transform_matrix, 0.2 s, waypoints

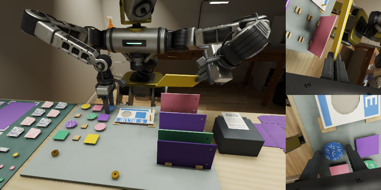R 301 -88 28, 0 0 -100, 100 4 0, 53. L 336 282 207, -58 -38 -72, -71 -19 68, 3. Base. Camera 896 184 445, -85 -16 -49, -17 98 -2
right matrix: -0.038 0.999 0.000 0.301 0.999 0.038 0.004 -0.088 0.004 0.000 -1.000 0.028; gripper: 0.053
left matrix: 0.398 -0.709 -0.582 0.336 -0.904 -0.192 -0.383 0.282 0.160 0.678 -0.717 0.207; gripper: 0.003
base: 0.000 0.000 0.000

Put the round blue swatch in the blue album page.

right matrix: -0.045 0.999 0.000 0.301 0.999 0.045 0.004 -0.088 0.004 0.000 -1.000 0.028; gripper: 0.035
left matrix: 0.398 -0.709 -0.582 0.337 -0.903 -0.191 -0.384 0.282 0.161 0.678 -0.717 0.207; gripper: 0.000
